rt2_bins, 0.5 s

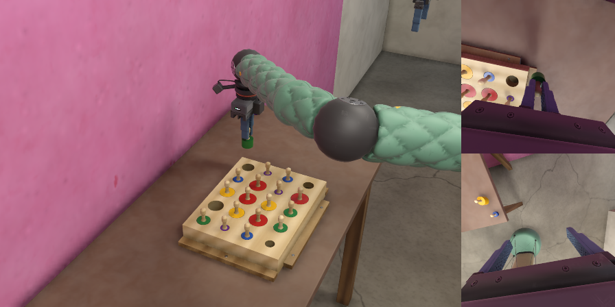R 635 -276 317, 0 0 -100, 14 -99 0, 110. L 884 317 120, 0 0 -100, 13 -99 0, 13. Camera 158 1380 942, 49 -66 -57, -81 -59 -1

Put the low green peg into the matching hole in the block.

0 128 128 128 128 128 128 0 96 171 117 128 128 128 255
